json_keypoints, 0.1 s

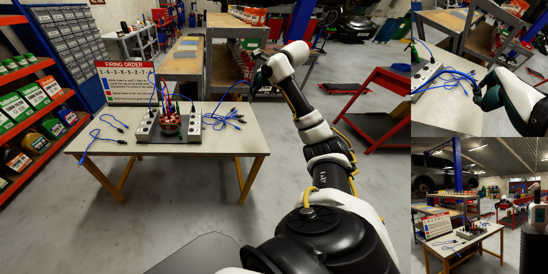R 500 -547 356, 22 13 -97, 80 -59 10, 6, tips 15 32 123, 15 63 125, 7 45 63, -10 42 56, -22 42 51. Base. Head -30 42. Camera 76 -48 652, 62 -37 -69, -50 -87 1
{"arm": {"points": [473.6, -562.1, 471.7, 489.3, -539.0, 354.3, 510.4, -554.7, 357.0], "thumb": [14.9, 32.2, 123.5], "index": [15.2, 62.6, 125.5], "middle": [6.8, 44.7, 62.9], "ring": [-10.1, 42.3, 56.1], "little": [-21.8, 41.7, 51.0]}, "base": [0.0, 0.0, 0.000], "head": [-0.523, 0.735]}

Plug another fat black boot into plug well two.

{"arm": {"points": [457.8, -568.7, 513.9, 486.3, -534.4, 402.1, 501.0, -547.9, 403.5], "thumb": [20.9, 72.1, 102.4], "index": [25.5, 18.7, 98.5], "middle": [6.7, 44.8, 63.0], "ring": [-10.6, 41.8, 56.5], "little": [-21.5, 41.7, 51.0]}}
